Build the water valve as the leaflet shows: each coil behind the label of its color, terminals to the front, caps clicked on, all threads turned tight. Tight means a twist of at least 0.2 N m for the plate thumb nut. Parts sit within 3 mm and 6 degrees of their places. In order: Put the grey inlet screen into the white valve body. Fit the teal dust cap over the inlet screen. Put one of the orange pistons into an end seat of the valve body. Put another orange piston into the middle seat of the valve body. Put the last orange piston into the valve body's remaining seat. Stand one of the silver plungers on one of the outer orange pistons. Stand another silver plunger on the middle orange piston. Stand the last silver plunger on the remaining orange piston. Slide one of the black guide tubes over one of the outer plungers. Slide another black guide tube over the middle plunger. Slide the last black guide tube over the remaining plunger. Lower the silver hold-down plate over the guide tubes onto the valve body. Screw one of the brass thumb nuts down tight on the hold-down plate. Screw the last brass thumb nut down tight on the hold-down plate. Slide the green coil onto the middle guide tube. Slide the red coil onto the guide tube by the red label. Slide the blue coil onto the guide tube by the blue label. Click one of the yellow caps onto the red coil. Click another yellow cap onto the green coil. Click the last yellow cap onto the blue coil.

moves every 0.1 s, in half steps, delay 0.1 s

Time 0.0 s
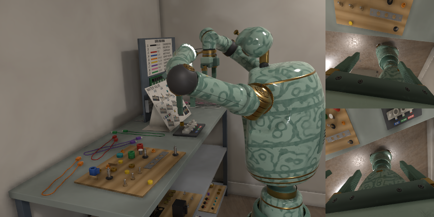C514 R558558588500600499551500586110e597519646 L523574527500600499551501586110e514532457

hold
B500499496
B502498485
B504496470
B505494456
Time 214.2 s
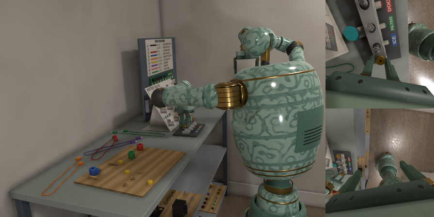C514 R625558661500600499600500493110e692527657 L529625634500600500573500431030e497567569

L500498500500392498500
L500498500500392498500
L500498498500392498500
L502498499499392498500
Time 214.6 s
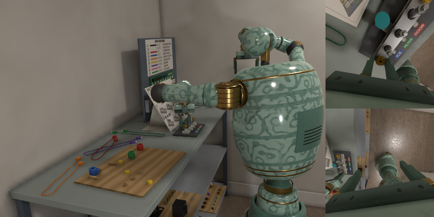C514 R625558661500600499600500493110e692527657 L529625634500600500600500506030e497562570

L502498499499406498470
L502498500500482500500
L498500500500564502500
L498500500501602502500
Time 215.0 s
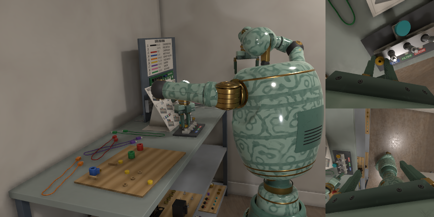C514 R625558661500600499600500493110e692527657 L529625634500600500588500548025e497558570

L498500500501610502500
L499500498500610502500
L499500498500608502500
L498500500501608502500
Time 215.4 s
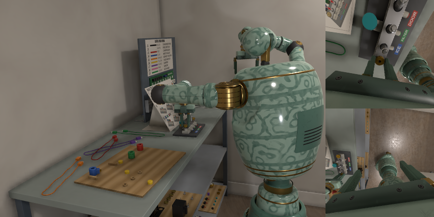C514 R625558661500600499600500493110e692527657 L529625634500600500592500461025e497563570

L498500500501608502500
L498500500501608502500
L496500499501594502510
L496498499501518502506
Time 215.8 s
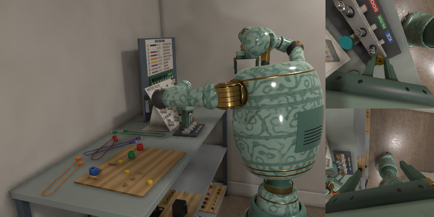C514 R625558661500600499600500493110e692527657 L529625634501600499535499406025e497569569

L498498500502436500500
L502500499500398500500e498484500
L502500499500390500500
L502498500500390500500
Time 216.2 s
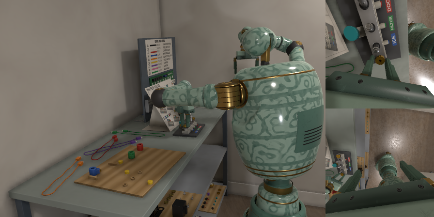C514 R625558661500600499600500493110e692527657 L529625634500600500573500431031e497568569

L500496500500392498500
L500498500500392498500
L500500498499392498500
L500500498499392498500
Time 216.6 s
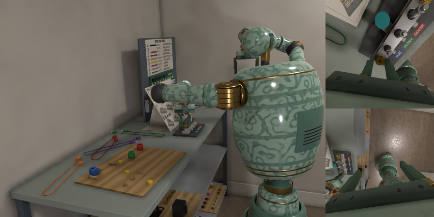C514 R625558661500600499600500493110e692527657 L529625634500600500600500507031e497562570

L502498500500400498500
L502498500500438500500
L500498498500478500500
hold
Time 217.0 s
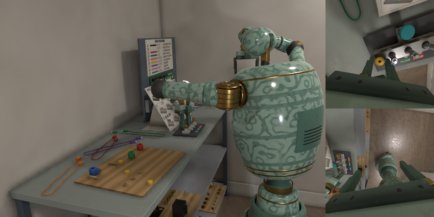C514 R625558661500600499600500493110e692527657 L529625634500600500579500561031e498557570

hold
L500500500500548500469
L500500500500592502500
L500500498501608502500
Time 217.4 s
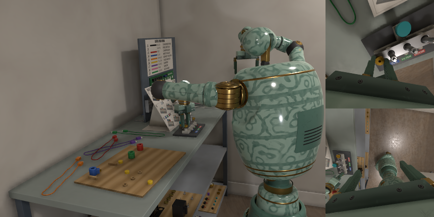C514 R625558661500600499600500493110e692527657 L529625634500600500591500541025e497558570

L499500498502610500500
L499500498500608502500
L499500498500608502500
L499500498500608502500
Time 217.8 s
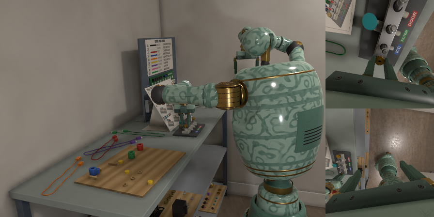C514 R625558661500600499600500493110e692527657 L529625634500600500592500461025e497564569

L499500498501608502500
L496500499501608502500
L496500499501594502510
L496500499501516502506
